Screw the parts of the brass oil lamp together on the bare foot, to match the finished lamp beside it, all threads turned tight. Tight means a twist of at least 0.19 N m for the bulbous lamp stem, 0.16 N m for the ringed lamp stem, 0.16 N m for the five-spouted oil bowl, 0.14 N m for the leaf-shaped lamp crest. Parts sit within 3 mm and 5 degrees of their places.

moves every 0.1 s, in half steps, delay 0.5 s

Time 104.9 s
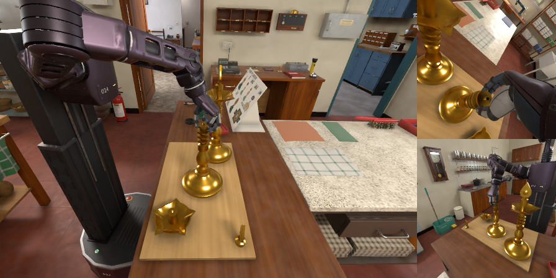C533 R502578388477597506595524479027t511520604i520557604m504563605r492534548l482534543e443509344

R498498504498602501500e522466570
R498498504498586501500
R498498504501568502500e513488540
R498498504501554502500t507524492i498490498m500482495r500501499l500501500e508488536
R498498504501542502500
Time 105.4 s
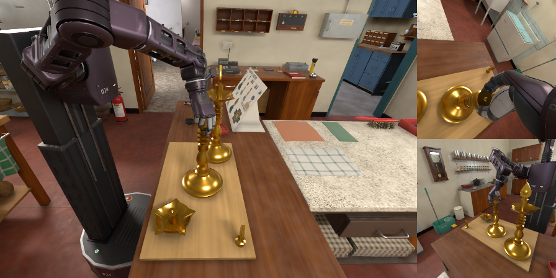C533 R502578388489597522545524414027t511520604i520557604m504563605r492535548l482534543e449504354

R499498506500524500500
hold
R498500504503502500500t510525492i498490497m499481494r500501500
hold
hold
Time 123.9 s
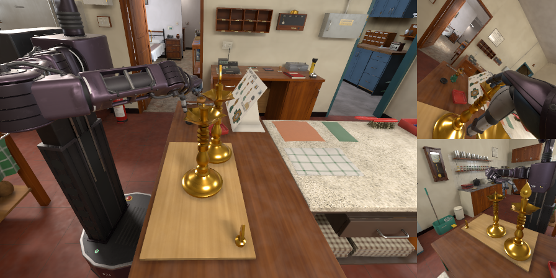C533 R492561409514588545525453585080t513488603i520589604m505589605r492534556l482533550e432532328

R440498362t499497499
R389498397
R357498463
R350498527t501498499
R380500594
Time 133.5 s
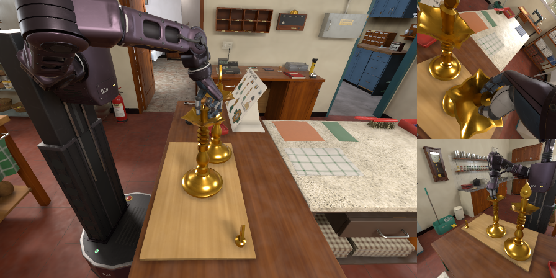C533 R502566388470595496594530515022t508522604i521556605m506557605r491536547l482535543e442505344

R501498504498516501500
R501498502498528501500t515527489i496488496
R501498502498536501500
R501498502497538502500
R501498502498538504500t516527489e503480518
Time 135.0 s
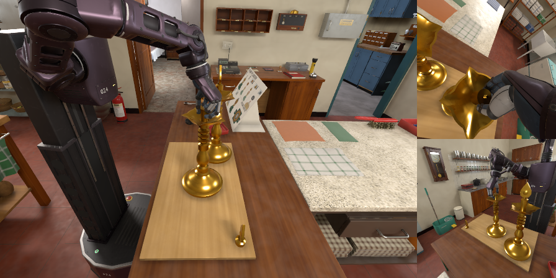C533 R502566387471595508592530475018t513524604i520558605m504550603r491536547l482536543e442501348

R503500505500538500500t511523491m501497498
R502500506500538500500
R503500505500536503500
R505500507500524503500
R506502508t509520492
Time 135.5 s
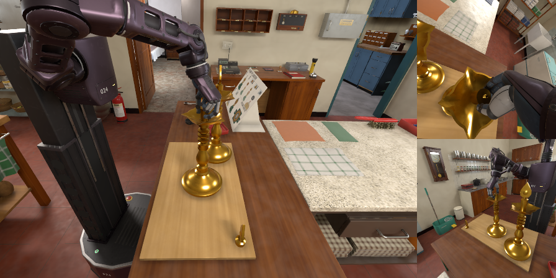C533 R501566387472595511588531465017t514524604i519558605m504550603r491536547l482536543e442500349

Ri499487496
hold
Rt508520492
R506502508500494500500t505510497i500493498
R506502508500482500500t501500500i500499500e498500497
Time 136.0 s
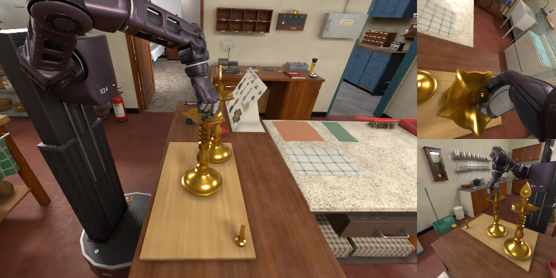C533 R501565387476595518576531442012t514527603i519556605m505547601r491536547l482536543e443498352

R506500508501472502500t501498500i500502500m500502500
R506498508501468502500t501497500i500504500m500505500
R505494511500472500500t504491500i500511500m500513502r500500501l500500501
R504486509500476500500t505490500i501511500m500518503r501497503l501498504
R499464498500484500500t504492500i501505500m500515503r500498505l500499503
R490432475500492500500m500507502r500499503l501498504
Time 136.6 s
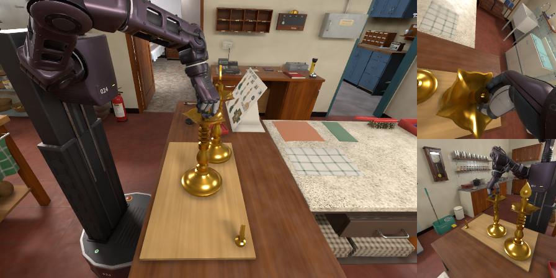C533 R501566387475595517580530448016t512523604i518557605m505547601r491536547l482536543e443498352

R478428452499496496500t499500500r500500502l500500502
R468460430498494494500t498502500r500500502e441496451
R466500409496490491500l500500501e434516437
R467524391495488489500r500500502l500500501e428538426
R477540384494488487500r500500502l500500501e432560423
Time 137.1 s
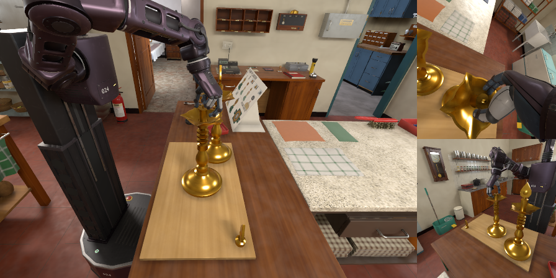C533 R502561387472595511588531464043t514511604i519567605m505566604r492533551l482534546e442499349

R493550385494488485500l500500501e443578430
R513562393494486485500e463590443
R538570405494486485500r500500501e485588462
R559576420495488486500e512572482
R576582434497488485500l501499501e533554499
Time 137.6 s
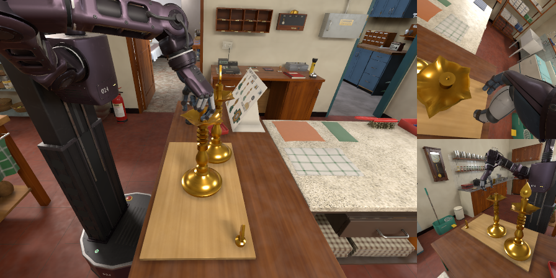C533 R495558363479598507593522471042t513512604i520566605m505566605r492533554l482534549e423503332

R585584450497488485500e551538513
R589588460497490485500
R586592469497492485500
R582600474498492487500
R569598483498492487500
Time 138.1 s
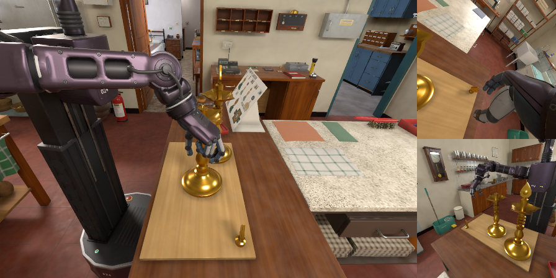C533 R503573341490599502597511480042t513512604i520566605m505566605r492533555l482534549e420520324

R554592489498494490500
R535580495499496491500
R520564501
R510546503
R503530505
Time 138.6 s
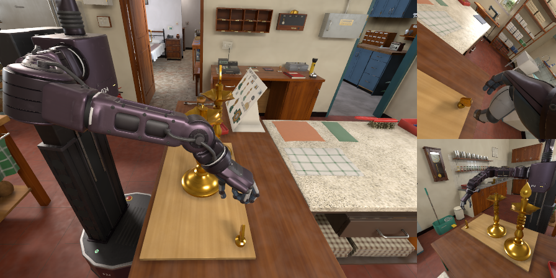C533 R525599330500600500599500489042t513512604i520566605m505566605r492533556l482533550e438535332

R501516504
hold
hold
hold
hold
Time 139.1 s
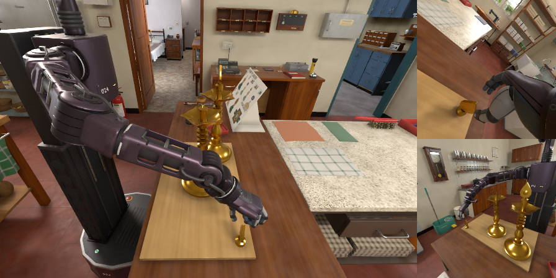C533 R531613329504600500599496491042t513512604i520566605m505566605r492533556l482533550e444546336

hold
R498496504
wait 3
R498502501500502500500t500505500i500496500m500495500
R498508501500504500500
R500518503500506500500t500505500i500495500m500495500
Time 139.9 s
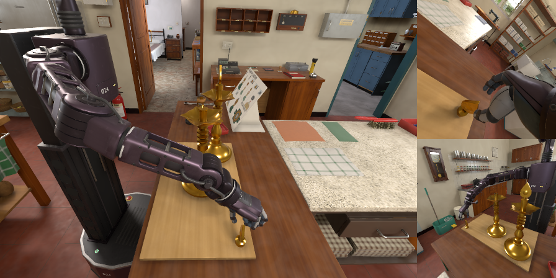C533 R531615329504600500599496490042t513512604i520566605m505566605r492533556l482533550e444547337

R500522503t500504500i500496500m500495500e510506510
R498526504t500504500i500496500m500495500e510510510
R498526501498502501500i500496500m500495500e505516511
R497526502t500504500i500496500m500495500e504522509
R498524504t500504500i500496500m500495500e504520509
R498516504t500504500i500496500m500495500
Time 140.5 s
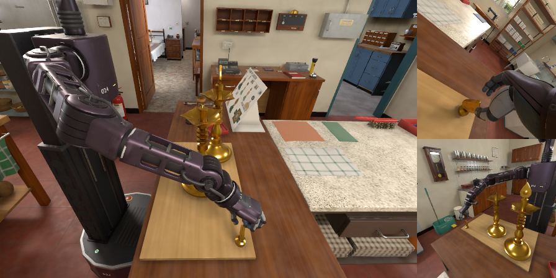C533 R531617329504600500599496488032t513517604i520562605m505561605r492533556l482533550e445548338

R498510501t500504500i500496500m500495500
R498502501t500504500i500496500m500495500
Rt500504500i500496500m500495500
Rt500504500i500496500m500495500
Rt500504500i500496500m500495500
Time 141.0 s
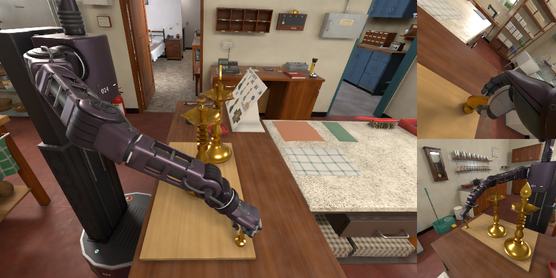C533 R531624329503600499599497487019t513522604i520555605m505553605r492533556l482533550e447552340

Rt500504500i500496500m500500499
Rt499500500i500496500m500501499
Ri500495500
Rt500505499i500499499m500496499
Rt501512496i499497498m500494498r500501498l500500498
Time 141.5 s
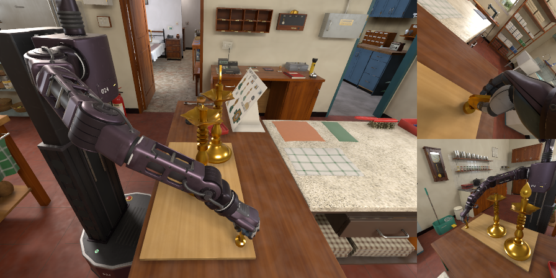C533 R531625329503600499599497487007t513528605i520549605m505546606r492533556l482533550e447553341

Rt502517494i499495497m499492497r500500497
Ri498494497
Rm499492496r500500498l501500498
Rr500500498
Rr500500498l501500498
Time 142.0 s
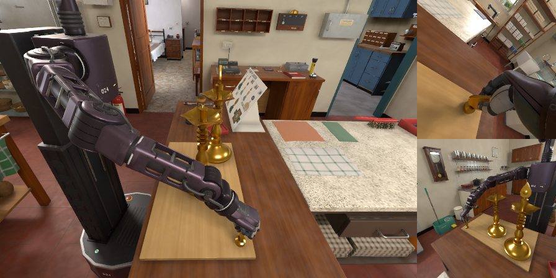C533 R531625329503600499599497487005t513529605i520546605m505546605r492533556l482533550e447553341

Ri499493498r500500498l500500498
R498492504
R498484504r500500498l500500498
R498476501
R498470501
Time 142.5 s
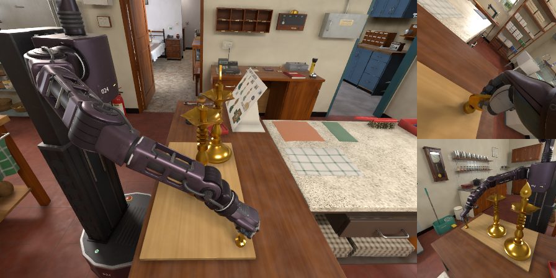C533 R531625329503600499599497487003t513530604i519547605m505546605r492533552l483533547e447553341

R497466502t501514495r500501499l500501499
R498468504
R498472504
R497480502
R497486502r499501499l500501499
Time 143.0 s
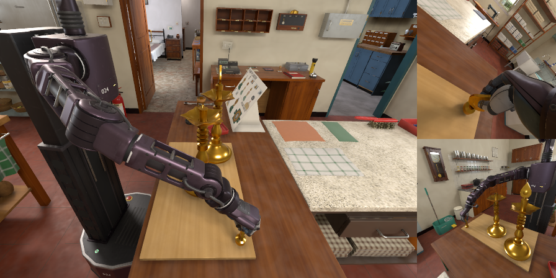C533 R531622329503600499599497487003t513530604i519547605m505546605r492533549l482533544e446551340

hold
hold
hold
R498486504t500514495r500501499
R498472504
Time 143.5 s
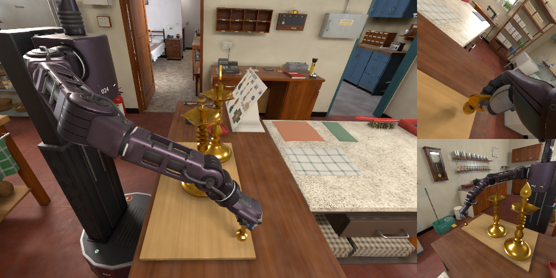C533 R531616329503600499599497487003t513530604i519547605m505546605r492534548l482534543e445547338

R498450504
R496434505e489456488
R494410509
R491392516
R488384521500498500500
R484384526502496499500
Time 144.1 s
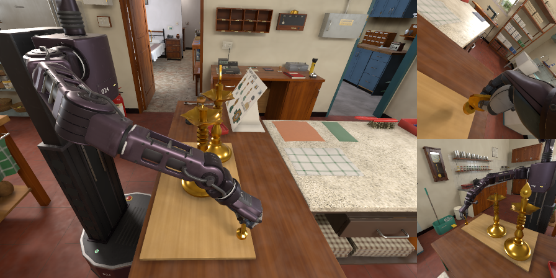C533 R531614329503600499599497487003t513530604i519547605m505546605r491536547l482535543e445545337

R481386533500494500500e473442490
R480388541500494500500e477442494
R477390548500494500500e473444497
R473396553500492500500
R469400561500490500500
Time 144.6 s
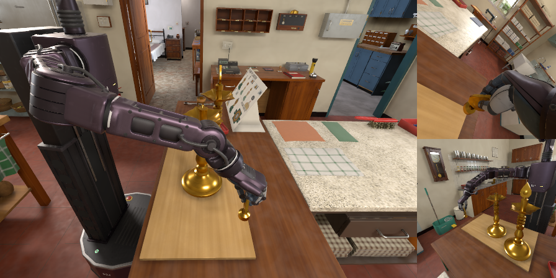C533 R530593331504600499599496487003t513530604i519547605m505546605r491536547l482535543e440532333

R464406567500490500500
R461412574502490499500
R459418580502488499500
R456428587500486500500e484460509
R453436594501486502500e486460512
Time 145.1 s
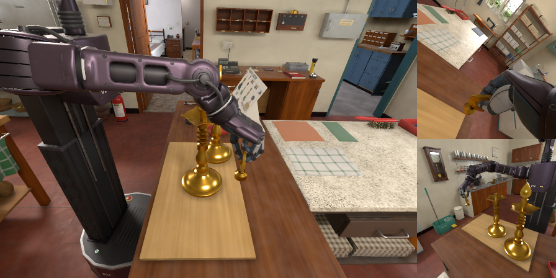C533 R525566341505600499600495492003t513530604i519547605m505546605r491536547l482535543e434519331

R451448598501486502500e491466511
R451460600502486499500e492472510
R453474594502486499500e495476511
R460486582502486499500e498480511
R468500566500488500500
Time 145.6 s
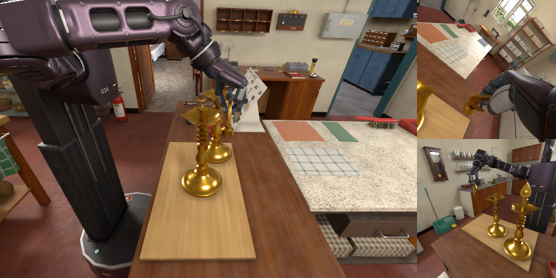C533 R516546358506600500600494501003t513530604i519547605m505546605r491536547l482535543e428510332

R473510553500490500500
R482516537
R489516522
R494514512
R497510507
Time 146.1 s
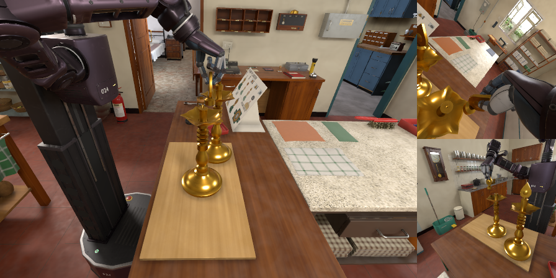C533 R505537380507600501599493513003t513530604i519547605m505546605r491536547l482535543e427503335

hold
hold
hold
R498498504501496502500t500513496m500492496
R501500504501492502500
